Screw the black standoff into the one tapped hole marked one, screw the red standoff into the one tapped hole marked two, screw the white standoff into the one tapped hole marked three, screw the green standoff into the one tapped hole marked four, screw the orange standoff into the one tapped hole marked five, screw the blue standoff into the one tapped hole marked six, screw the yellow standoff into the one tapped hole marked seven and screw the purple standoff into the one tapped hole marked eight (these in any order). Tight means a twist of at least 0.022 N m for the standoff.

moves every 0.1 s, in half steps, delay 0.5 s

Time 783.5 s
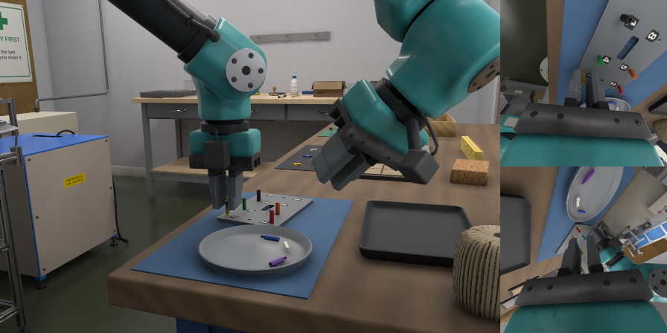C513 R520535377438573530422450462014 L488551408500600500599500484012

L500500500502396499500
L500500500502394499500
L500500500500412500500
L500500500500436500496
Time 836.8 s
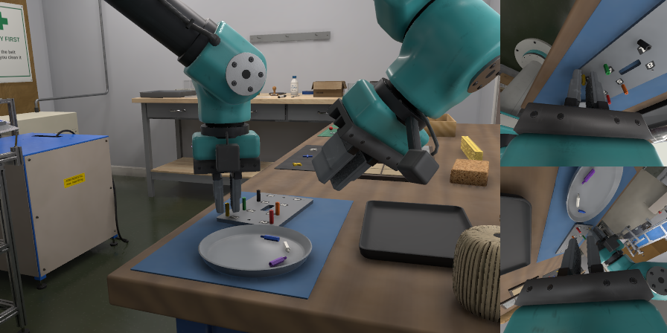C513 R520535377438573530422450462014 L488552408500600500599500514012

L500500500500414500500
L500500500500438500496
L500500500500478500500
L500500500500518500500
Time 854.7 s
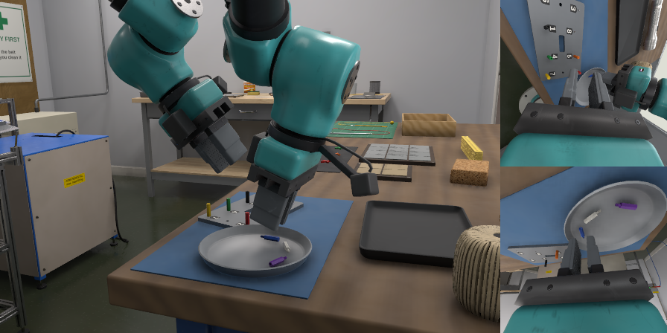C513 R503551383471594515453500411014 L491534405562578494564445446022

hold
hold
hold
hold
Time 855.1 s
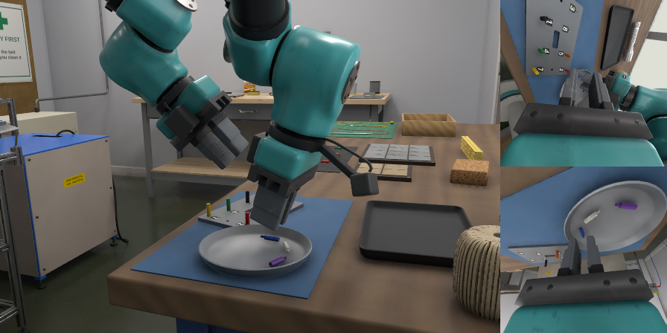C513 R503551383471594515453500412014 L492532405568573493566434464022

R498502501
R496504501
R494506502
R494506502
R493508505
R493508505
R493508503
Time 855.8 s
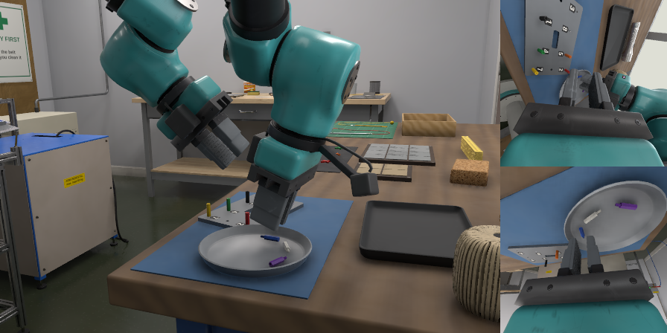C513 R503551383471594515453500412014 L492532405568573493566434464022

R494508502
R495508504
R495506504
R496504501
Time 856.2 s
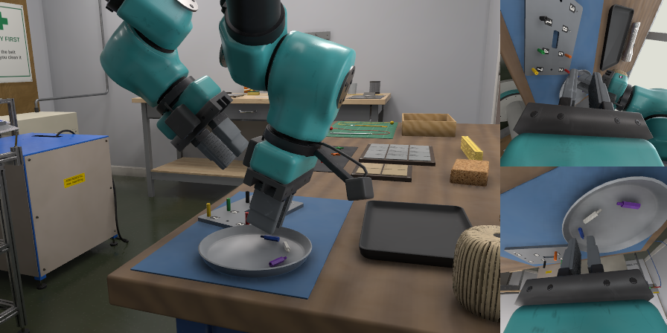C513 R502552384471594515453500412014 L492532405568573493566434464022

R496504500
R497504499
R497504499
R497504497
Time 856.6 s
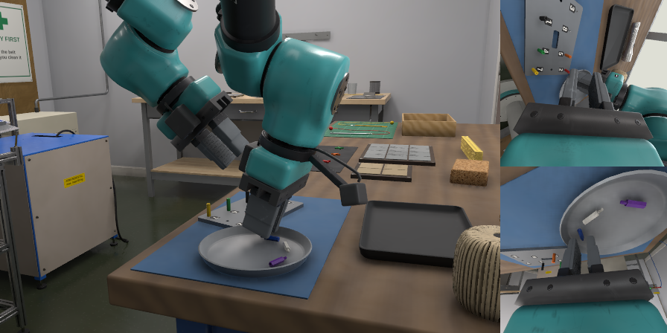C513 R500554384471594515453500412014 L492532405568573493566434464022

hold
R499502498
R499504498
hold
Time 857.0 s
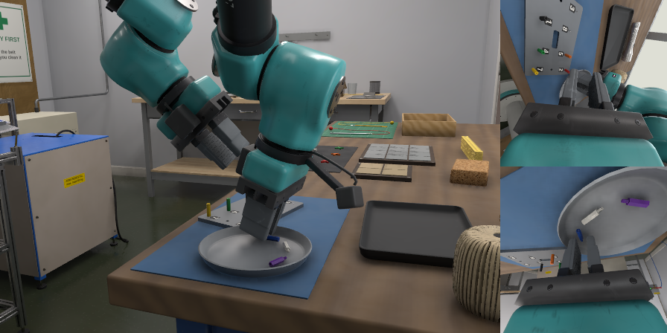C513 R500555385471594515453500412014 L492532405568573493566434464022

R500500500
hold
hold
hold
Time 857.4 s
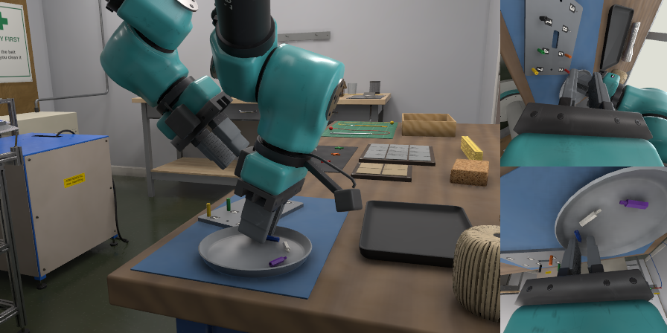C513 R499555384471594515453500412014 L492532405568573493566434464022

hold
hold
hold
R500500500500500500486
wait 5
R500490500
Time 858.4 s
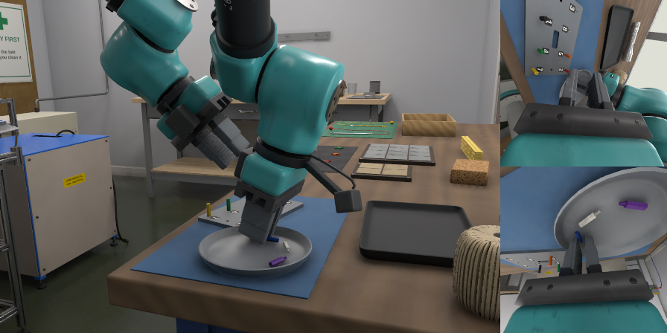C513 R499556384471594515453500412010 L492532405568573493566434464022

R500478500
R500466500496506501500
R501460502495516504500
R501464504493530509500
R502474506487546516500
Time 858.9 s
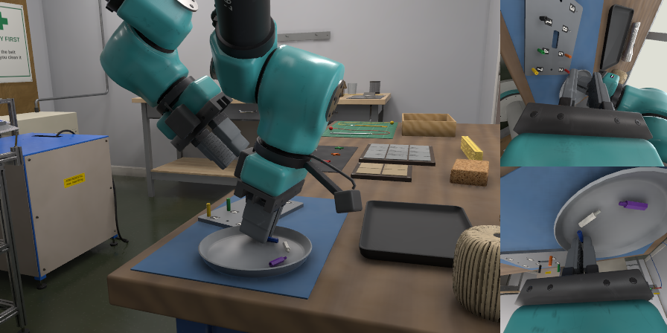C513 R499556384471594515453500412005 L492532405568573493566434464022

R504486505482562520500
R507494506476574522500
R507498508473580525500
R507500508472580528500
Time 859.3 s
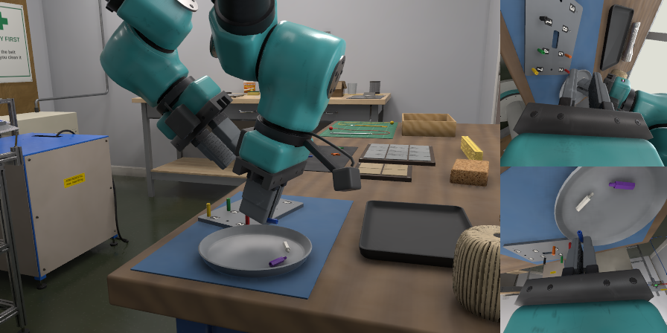C513 R499549384470594515448498414005 L492532405568573493566434464022

R508498505470578529500
R508498505468580529500
R507498506466580528500
R507498508466578528500
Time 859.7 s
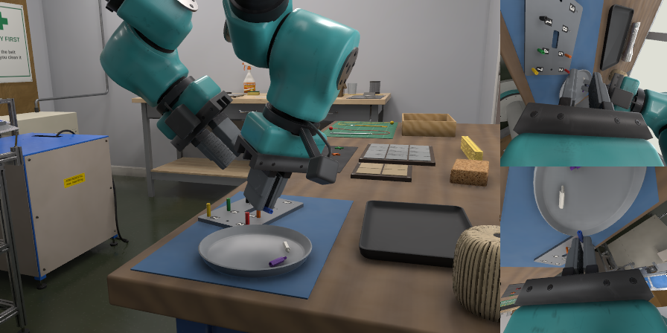C513 R500545386464592518415476454005 L492532405568573493566434464022

R507498508465576531500
R507498508464576533500
R507498506461576532500
R507498506459574533500
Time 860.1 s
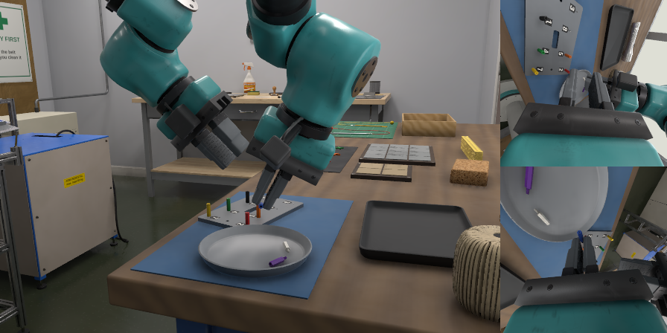C513 R502545387457588521413454517005 L492532405568573493566434464022

R507498508459572533500
R507498508457572534500
R507498508455572534500 L502500499
R507498506453570535500 L505500496
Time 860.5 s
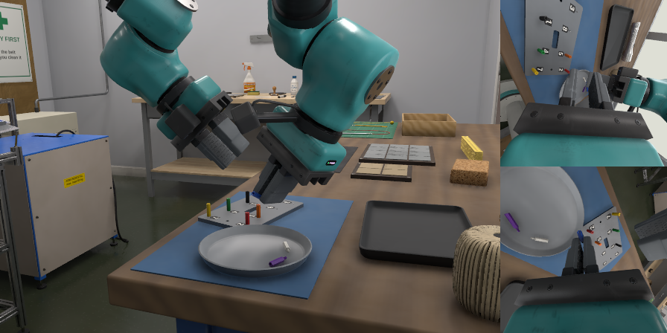C513 R503544388451584524445450567005 L492532405568573493566434464022

R507498506459562533500 L512500491
R506500504462554530500 L518500487
R505500502470540522500 L522500485
R501498504480526514500 L522500485
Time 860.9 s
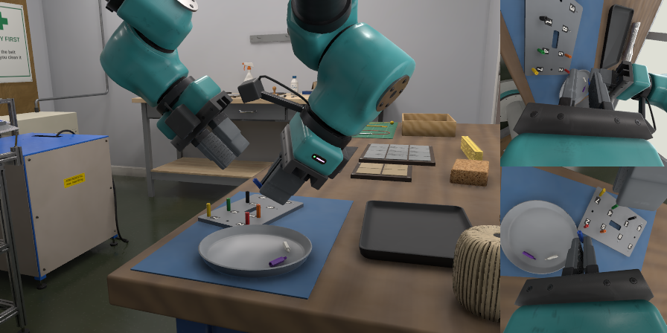C513 R505544390445579527511475596005 L492532405568573493566434464022

R501498502488516509500 L522500485
L518500487
L512498491
R500500500500500500500
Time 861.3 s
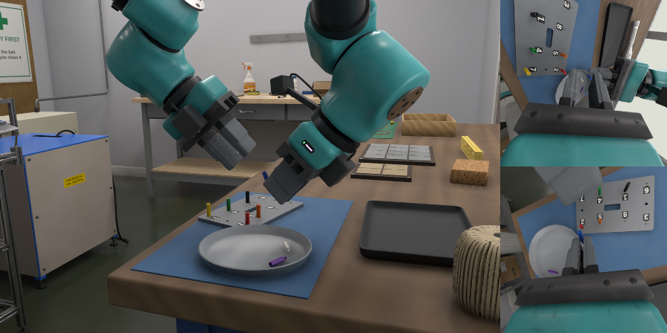C513 R506544391440574529553510584005 L495532403568573493566434464022

hold
hold
hold
hold
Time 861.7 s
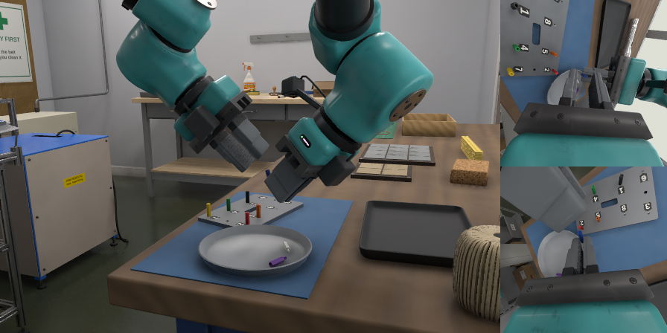C513 R506543392439573530561519577005 L499532400568573493566434464022

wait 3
L503502501498500501497
L505504502
L507508502496502501500
L508512499
L510514498
L513512499
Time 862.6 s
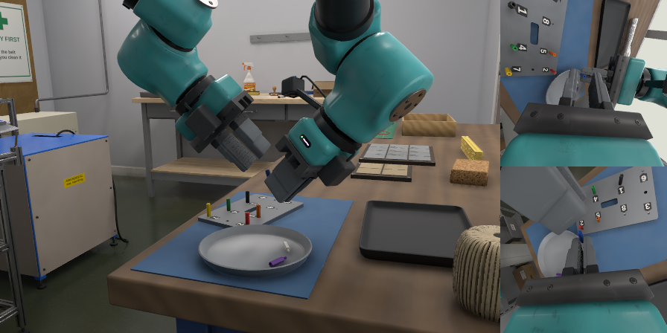C513 R506543392439573530561519577005 L500532400568573493566434464022

L511510500
L510510498
L507508497
L504506499
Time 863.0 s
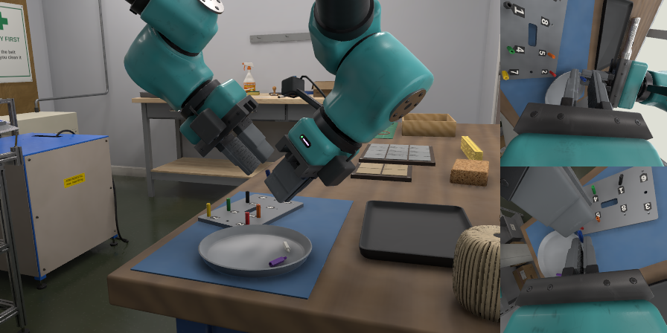C513 R506543392439573530561519577005 L501534400568573491566434465019

hold
L502502499
L502500499501500502481
L500500500
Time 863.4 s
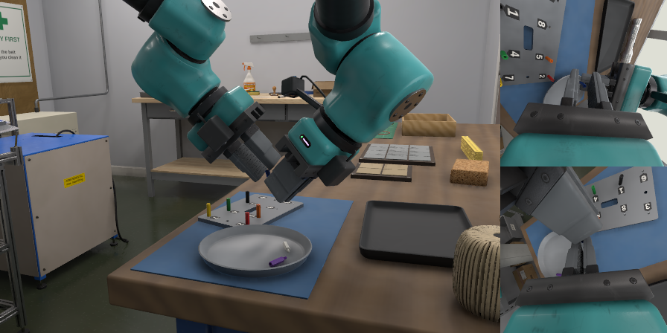C513 R506543392439573530561519577005 L503536400568573491566434465019

hold
hold
hold
hold
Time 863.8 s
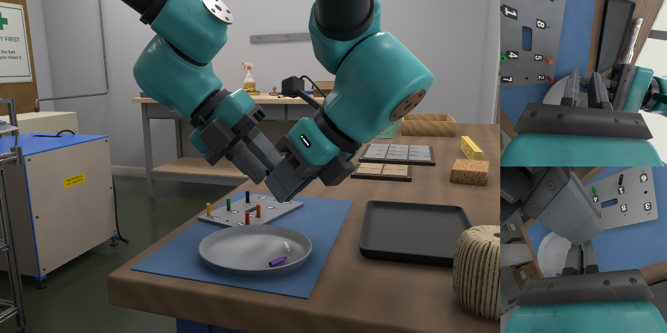C513 R506543392439573530561519577005 L504537400568573491566434465019

hold
hold
R500500500500500500510
R501500502500500500509
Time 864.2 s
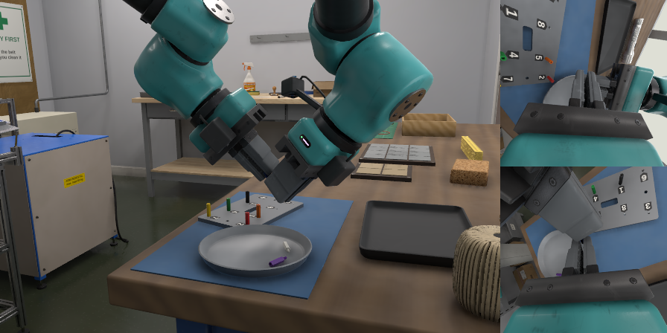C513 R506544392439573530561519577005 L504536400567574491567435464004

hold
R500500500
R503500497
R510498492
R527486475 L500500511506504500500
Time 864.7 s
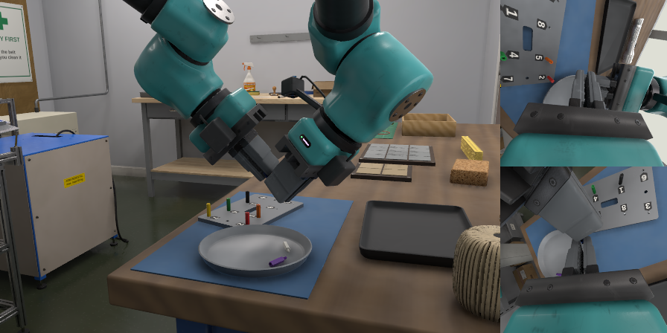C513 R506544392439573530561519577009 L504536400567574491567435464004

R550466446 L500502528519510504500
R554462441 L497504555534522510500
R531478464 L497506582551534517500
R510492488496504501500 L495514603564540521500
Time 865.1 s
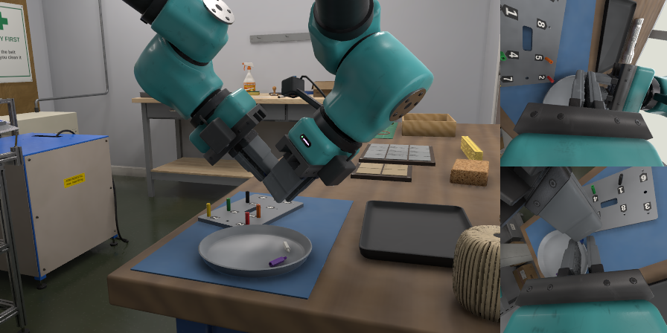C513 R507543392439573530561519577014 L504537400567574491567435465004

R503498497491510505500 L494520607568544525500
R500500500491510505500 L495524598559542526500
L497530576545534523500
L498530550529522515500
